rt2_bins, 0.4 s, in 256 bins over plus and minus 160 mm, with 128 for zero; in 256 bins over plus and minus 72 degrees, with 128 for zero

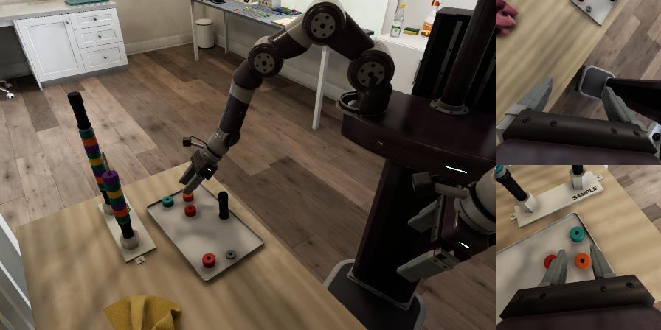R 344 -606 66, 57 -35 -74, -53 -85 -1, 44. L 420 60 327, -5 -40 -92, -98 -16 12, 94. Base. Camera 873 60 763, -63 -49 -60, -61 79 0

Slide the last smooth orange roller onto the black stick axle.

0 128 127 123 128 128 128 135 128 128 128 128 128 128 0 128 128 128
